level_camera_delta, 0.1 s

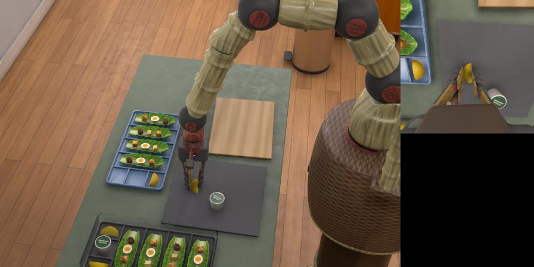R -28 1426 1279, 1 100 0, 100 -1 -8, 20. Base. Camera 2316, 0 69 73, 100 1 0

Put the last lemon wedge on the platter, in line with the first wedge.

R500495500500500500494
